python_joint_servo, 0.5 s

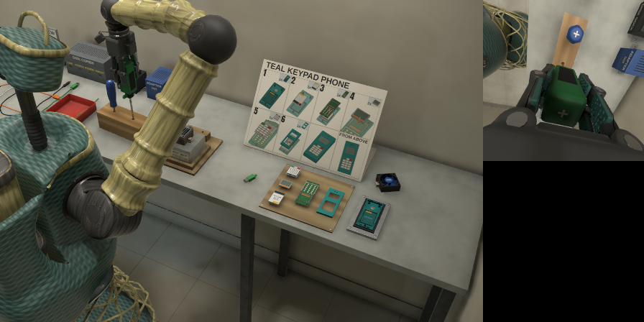R joints 146 16 72 112 141 75 -16, 473 125 244, 1 0 -100, 99 10 1, 42. Torso joints 458. Base. Camera -521 -1081 1192, 61 45 -65, 60 -80 1
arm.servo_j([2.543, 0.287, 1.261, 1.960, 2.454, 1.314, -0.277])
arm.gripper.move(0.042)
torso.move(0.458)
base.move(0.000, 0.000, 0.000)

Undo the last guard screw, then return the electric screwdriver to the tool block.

arm.servo_j([2.509, 0.269, 1.216, 2.032, 2.399, 1.214, -0.240])
arm.gripper.move(0.030)
torso.move(0.457)
